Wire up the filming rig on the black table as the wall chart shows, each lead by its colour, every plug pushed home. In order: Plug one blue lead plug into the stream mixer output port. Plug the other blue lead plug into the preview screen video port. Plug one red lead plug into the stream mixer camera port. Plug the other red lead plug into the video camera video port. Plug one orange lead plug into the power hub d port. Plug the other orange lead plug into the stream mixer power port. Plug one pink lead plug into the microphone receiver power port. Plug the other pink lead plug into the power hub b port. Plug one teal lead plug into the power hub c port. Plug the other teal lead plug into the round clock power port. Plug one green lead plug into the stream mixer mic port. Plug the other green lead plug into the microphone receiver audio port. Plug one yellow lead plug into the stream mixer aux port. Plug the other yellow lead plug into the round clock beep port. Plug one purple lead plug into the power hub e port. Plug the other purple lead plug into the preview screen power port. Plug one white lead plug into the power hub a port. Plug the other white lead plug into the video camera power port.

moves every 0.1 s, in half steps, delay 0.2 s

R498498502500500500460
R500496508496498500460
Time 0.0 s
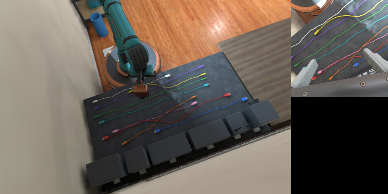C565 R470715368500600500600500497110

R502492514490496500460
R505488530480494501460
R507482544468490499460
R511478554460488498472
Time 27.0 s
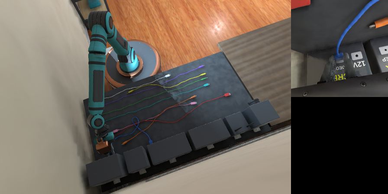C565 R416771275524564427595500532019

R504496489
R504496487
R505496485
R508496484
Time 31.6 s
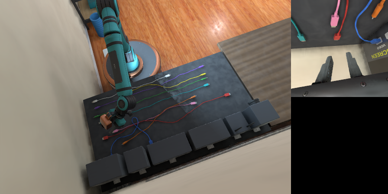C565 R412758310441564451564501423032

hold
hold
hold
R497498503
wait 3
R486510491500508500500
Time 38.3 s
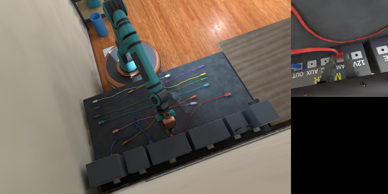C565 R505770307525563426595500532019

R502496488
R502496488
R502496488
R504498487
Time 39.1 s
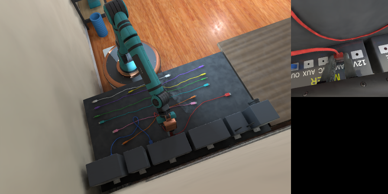C565 R507770304524563426595501532019

R499496502500500500500
R499498502
hold
hold
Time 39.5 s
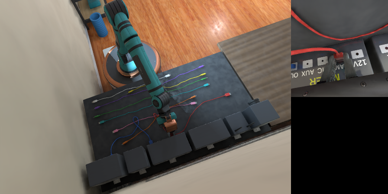C565 R507770303524563426595501532019

R499498502499500497500
hold
R499498502498500499513
hold
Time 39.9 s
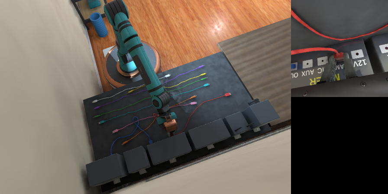C565 R507770303525563426595500532019

hold
R497496501
hold
R496484507
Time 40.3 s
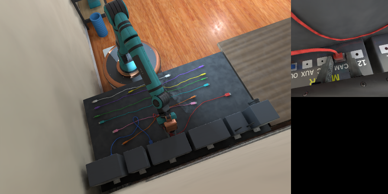C565 R507770303525562426595501532032

R494466519
R501448528501496498500
R516438533501488498500
R543444540500478500500
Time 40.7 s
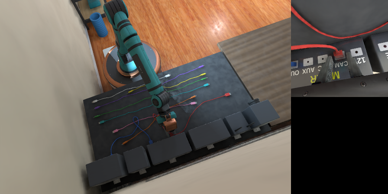C565 R506767305525562426595501532032

R568458552500468500500
R586474564500460500500
R597484572501454498500
R602492576501452498500
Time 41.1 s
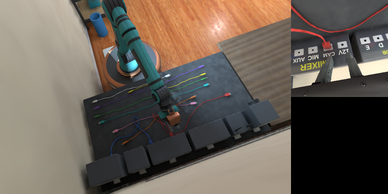C565 R516759312536562431589501546032

R605496578503450499500
R608496579502450501500
R608496580502448501500
R607498582501448499500
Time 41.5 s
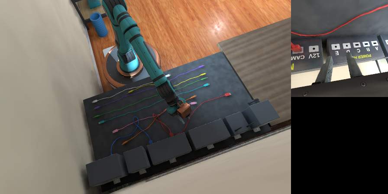C565 R533759324553563443573500568032

R606498582501448499500
R604496583502448499500
R605496583502448499500
R605496585502448499500
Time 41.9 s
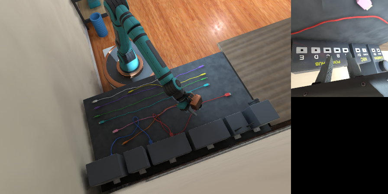C565 R551759338566564461550501586032

R604498585502448499500
R601498585503448501500
R600500584503450501500
R596500582502450500500
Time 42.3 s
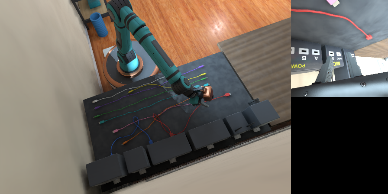C565 R568759351575564482523500597032

R590502576502454500500
R575500565502460500500
R553500547500470500500
R533498533500480500500
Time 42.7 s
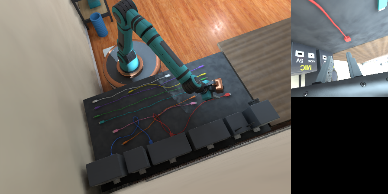C565 R583759363576564502497500600032

R517498517
hold
hold
hold
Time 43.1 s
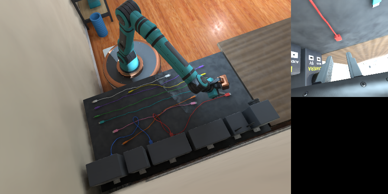C565 R588759367576565509489500599032

R518512504500496500500
R540532507500492500500
R561560509500484500500
R569578511500480500500
R555580511500478498500
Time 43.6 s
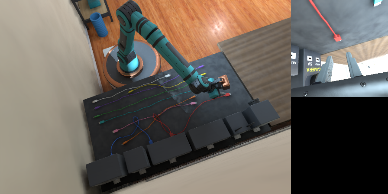C565 R593764368575565512485500599032

R535572509500482498500
R515552505
R505532503500494500500
R499516502
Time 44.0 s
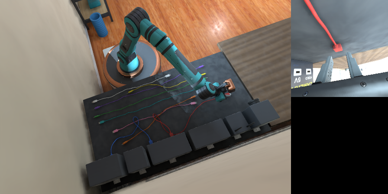C565 R601776369574564519475500597032

hold
hold
hold
R499498502500500500468
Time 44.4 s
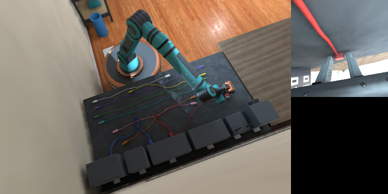C565 R601779369574565521473499596032

hold
hold
hold
R499494502
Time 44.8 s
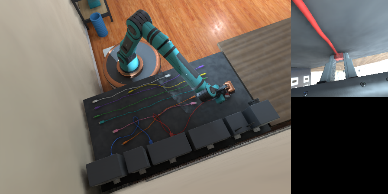C565 R601779369573565521473499596019

R499482502
R499466502500502500500
R502440499500508500500
R508424494500514500500
R517426490500528500500
